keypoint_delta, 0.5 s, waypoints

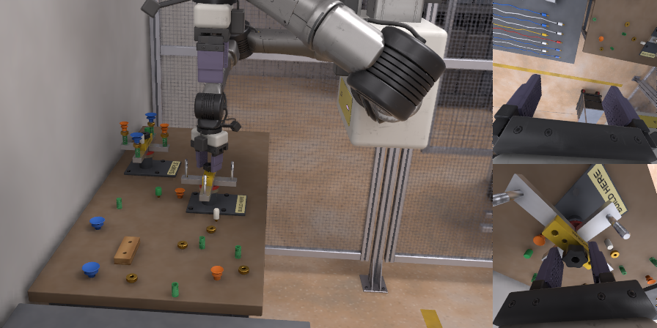R -85 612 1392, 0 100 0, 82 0 -57, 41. L -46 205 864, 0 100 0, 4 0 100, 94. Base. Camera 1592, 1 40 92, 100 -4 0

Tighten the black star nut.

R500500500531500474469500527 L500500500
